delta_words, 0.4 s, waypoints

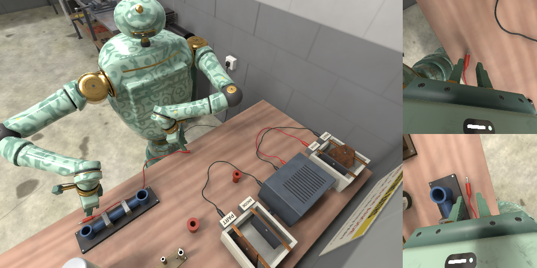R -418 769 297, -31 93 -19, -54 -1 84, 30. L -77 776 602, 38 93 -2, -3 -1 -100, 30. Base. Camera 842, 0 76 66, 100 0 0

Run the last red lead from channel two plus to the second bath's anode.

R left 2 down 4 cw 1 L left 2 away 2 tipaway 0 B500500500
